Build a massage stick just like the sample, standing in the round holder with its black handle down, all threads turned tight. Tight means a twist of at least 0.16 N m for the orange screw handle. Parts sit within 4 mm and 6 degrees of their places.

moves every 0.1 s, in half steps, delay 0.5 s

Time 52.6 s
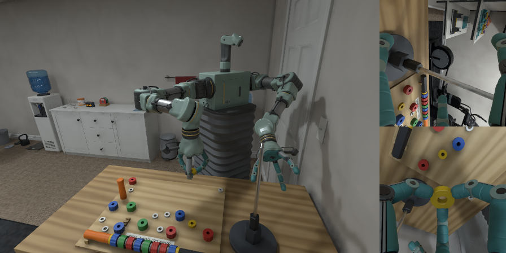C520 R499600399500600500519500598028t500477632i519510632m481510632e450544448 L573605392490550414545425452142t500582647i571459647m429459647e619539481

R588388463500488500500 L497418477e505430519
R597396461500488500500 L497436473
R611418456500488500500 L497456468
R622440453500490500500 L497470466e503482506
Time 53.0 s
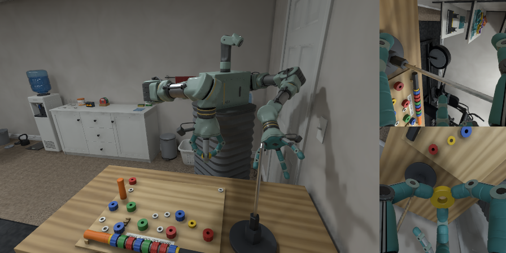C520 R514579394500600501512499599028t500477632i519510632m481510632e464533439 L574588390490550414545425452142t500582647i571459647m429459647e622530483

R620472452500492500500 L496484470e509490505
R612496454 Le516494505
R592520461500496500500 L498500487
R571530469
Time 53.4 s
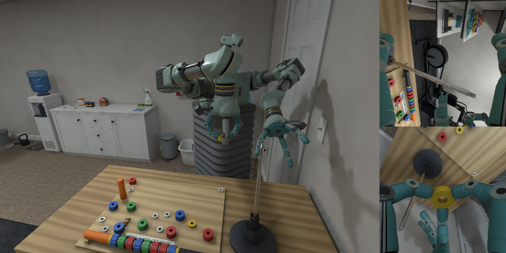C520 R526564389500600501507499600028t500477632i519510632m481510632e476524436 L573577388489549414544425451142t500582647i571459647m429459647e620522484

R543526478
R520518486
R505508491498500499500i494496497m505497497
hold
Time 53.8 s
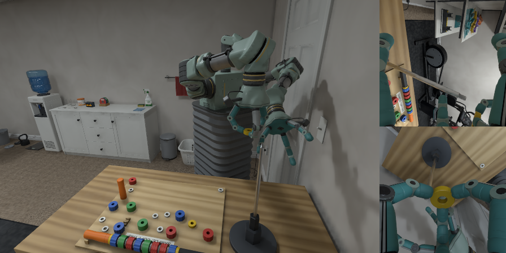C520 R546559382500600501502499600028t500477632i519510632m481510632e503518432 L573574384489549414544425451142t500582647i571459647m429459647e618521484

hold
hold
R502510492 L502506489
R503518490 L502508485
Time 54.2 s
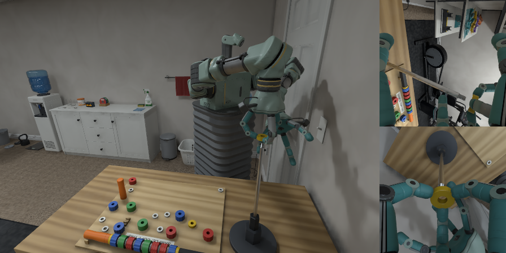C520 R552562380500600501502499600028t500477632i519510632m481510632e509520432 L573574384489549414544425451142t500582647i571459647m429459647e618521484

R503524490 L498510483503498499500
R501528491 L497508482e516502505
R500534493 L496506486e520504502
R499540495t500502499i496498498m504498498 L497504489
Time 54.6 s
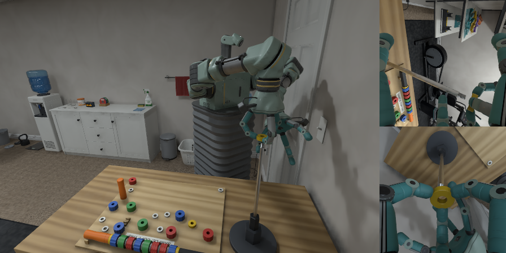C520 R551562380500600500501500600028t500476632i519510632m481510632e509520431 L573573384489549414544425451142t500582647i571459647m429459647e618521484

R499544495t500501499i498499499m501499499
R499540495t500499500i501500500m499500500
R501532494t500498500i502501500m498501500
R501522494t500497500i503502500m498502500
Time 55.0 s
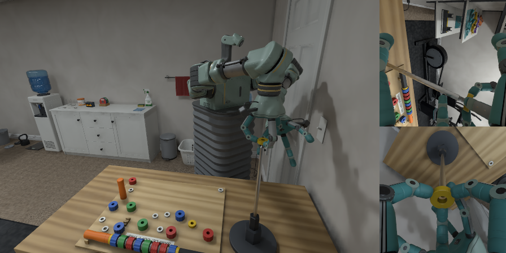C520 R552565380500600500501500600028t500476632i519510632m481510632e509522431 L573574383490550414544425451142t500582647i571459647m429459647e617522483

Rt500496501i504502500m497502500
Rt500495500i506504500m494504500
R499504495t500496500m494504500
Ri503503500
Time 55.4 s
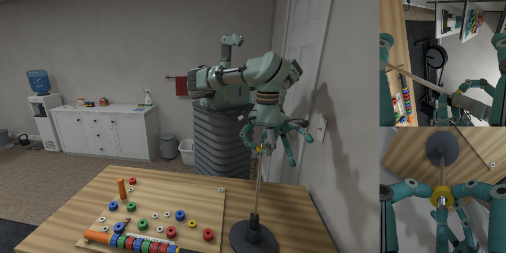C520 R552572380500600500502500600031t500475632i520511632m480510632e506526430 L573574383490550414545425451142t500582647i571459647m429459647e617524483

hold
hold
R501476494 L500528500
R501448494t500498503i503502503m498502503 L500556504500502500500
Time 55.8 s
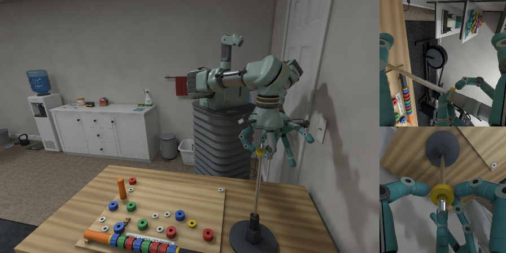C520 R552573380500600500501500600043t500470632i526514632m474514632e506527430 L573575383490550414545425451142t500582647i571459647m429459647e617524483

R498406492t500497503 L501594503
R487386490 L501616498
R448408482t500499501 L500632493
R406454475500502500500 L499640490
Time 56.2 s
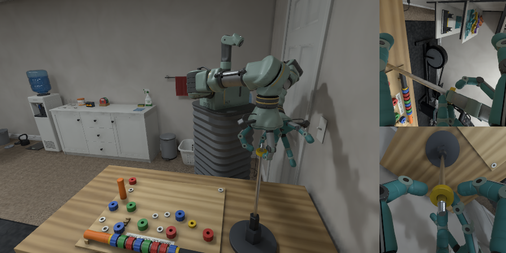C520 R552573380500600500501500600047t500469632i527516632m472515632e506527430 L573575383490550414544425451142t500582647i571459647m429459647e617524483

R376514479 L495644488
R367560490500504500500 L494644487
R379596509500504500500 L493644489e504624505
R399616527 L496640491502498501500e502622513
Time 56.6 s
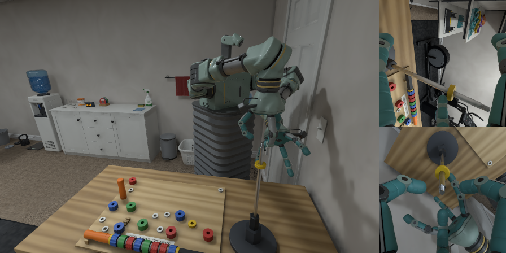C520 R550557380500600500501500600053t500466635i530517635m470517635e510517432 L573590384489550414544425451142t500582647i571459647m429459647e619535481

R418626538500504500500 L500626493
R429632542502504501500 L503604495
R435636541502504501500 L504578498
R435638541502504501500 L504556505
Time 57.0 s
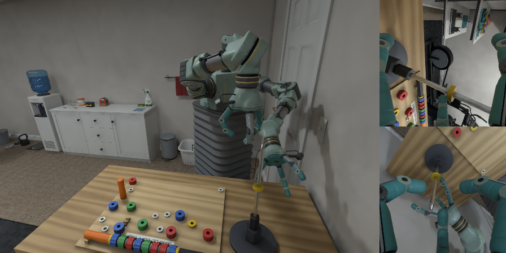C520 R534560378500600500503500600053t500466635i530517635m470517635e498518433 L573609383489550414544425451142t500582647i571459647m429459647e618549480

R432638541501504498500 L501534514
R428636544501506498500 L501518522501500498500
R428636544 L501508519
R430636545
